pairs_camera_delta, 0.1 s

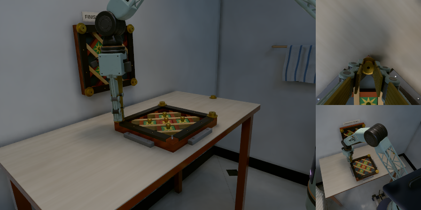R -156 36 888, 3 96 29, 8 -29 95, 25. Base. Camera 359, -3 -96 -29

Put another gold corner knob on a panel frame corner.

position x=+0 y=+1 z=+1 grip=+11 | base forward=+0 left=+0 turn_left=+0.0
